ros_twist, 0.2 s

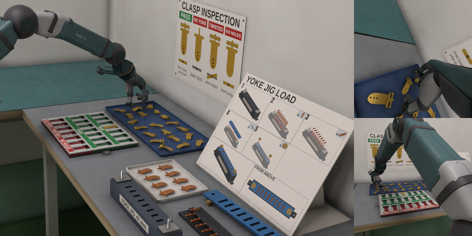R 474 -581 20, -14 -12 -98, 76 -65 -3, 33, tips 15 14 111, 15 79 111, 6 43 75. Base. Camera -1359 -509 672, 93 -11 -35, -10 -99 6

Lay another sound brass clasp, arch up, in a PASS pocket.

twist: {linear: {x: 0.000, y: -0.012, z: -0.015}, angular: {x: -0.18, y: 0.01, z: 0.15}}
gripper: {position: 0.031}
thumb: {thumb_x: 0.000, thumb_y: -0.007, thumb_z: -0.002}
index: {index_x: 0.000, index_y: -0.004, index_z: -0.012}
middle: {middle_x: 0.000, middle_y: 0.000, middle_z: 0.000}
cmd_vel: {linear: {x: 0.000, y: 0.000}, angular: {z: 0.00}}
